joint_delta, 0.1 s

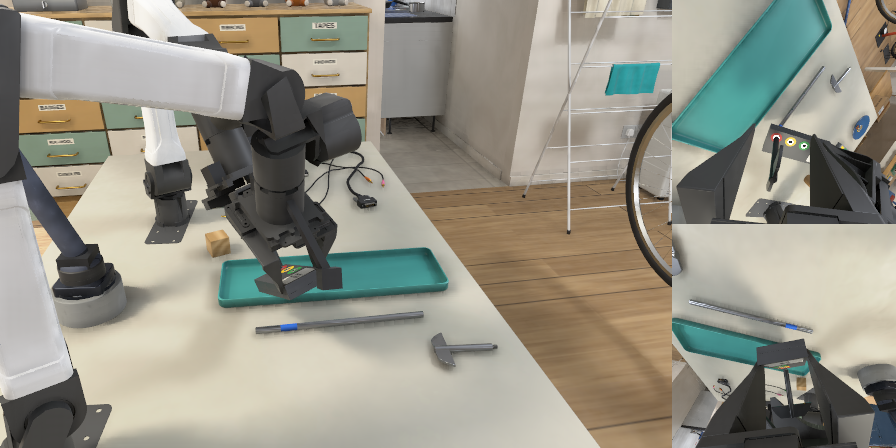R joints 32 2 103 65 70 -87, 324 -114 119, -4 38 -92, -86 -49 -16, 54. L joints 59 -2 110 44 99 -87, 312 20 141, 38 -31 -87, 50 -73 47, 71. Camera 334 -670 477, 6 89 -46, 100 -7 0

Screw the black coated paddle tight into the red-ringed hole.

R500500500500500500490 L500500500499500673504
